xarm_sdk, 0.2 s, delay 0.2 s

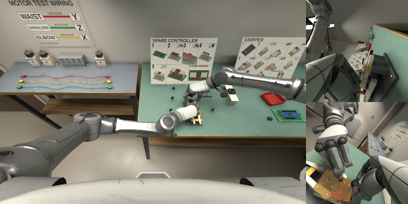R 566 -227 917, 0 4 -100, 13 99 4, 8, tips 17 34 122, 18 68 123, 7 47 80, -11 44 71. L 514 -223 916, 74 -32 -59, -1 88 -47, 0, tips 23 -48 87, 18 -55 135, 7 -47 80, -11 -43 71. Base. Head 0 55. Camera 126 -1 1530, 57 0 -82, 0 -100 0
right.set_servo_cartesian([566.3, -226.8, 917.4, 177.6, -0.3, 172.3])
right.set_gripper_position(63)
right.move_thumb(16.9, 33.6, 121.9)
right.move_index(18.3, 68.3, 123.1)
right.move_middle(6.5, 46.6, 79.7)
right.move_ring(-10.6, 43.8, 70.7)
left.set_servo_cartesian([514.0, -222.9, 916.1, -141.3, 40.5, -152.2])
left.set_gripper_position(0)
left.move_thumb(22.5, -47.8, 86.9)
left.move_index(18.1, -54.7, 135.3)
left.move_middle(6.6, -47.2, 80.2)
left.move_ring(-11.1, -43.3, 71.4)
base.move(0.0, 0.0, 0.0)
head.move(0.0, 55.0)

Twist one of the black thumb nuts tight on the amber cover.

right.set_servo_cartesian([565.7, -227.5, 915.7, 177.8, -0.3, 150.4])
right.set_gripper_position(0)
right.move_thumb(16.8, 39.3, 120.1)
right.move_index(18.8, 63.4, 121.7)
right.move_middle(6.6, 46.6, 76.0)
right.move_ring(-10.6, 43.8, 68.2)
left.set_servo_cartesian([514.1, -222.9, 910.5, -141.8, 40.4, -152.5])
left.move_thumb(22.5, -47.3, 87.3)
left.move_index(18.2, -54.9, 135.0)
left.move_middle(6.6, -47.2, 80.1)
left.move_ring(-11.1, -43.3, 71.3)
head.move(0.2, 55.0)
